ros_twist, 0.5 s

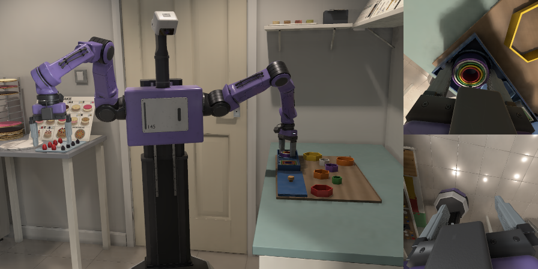R 521 -388 1064, 0 0 -100, 0 -100 0, 94. L -74 628 818, 0 0 -100, 93 37 0, 69. Camera 1881 -90 1344, -97 14 -20, 14 99 -2

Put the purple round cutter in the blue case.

right_twist: {linear: {x: 0.000, y: 0.000, z: 0.000}, angular: {x: 0.00, y: 0.00, z: 0.00}}
right_gripper: {position: 0.094}
left_twist: {linear: {x: 0.000, y: 0.001, z: -0.001}, angular: {x: 0.00, y: -0.02, z: 0.00}}
left_gripper: {position: 0.084}
